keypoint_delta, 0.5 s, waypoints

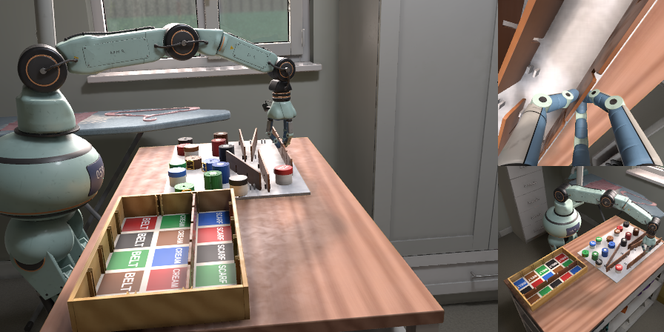R 94 426 1578, 0 100 0, 100 0 8, 0, tips 0 -12 145, 5 4 145, -5 4 145. Base. Camera 475, -1 30 95, 100 4 0

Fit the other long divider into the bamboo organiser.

R500450499476500497525500501t500523486i473484477m527484476 B500500500
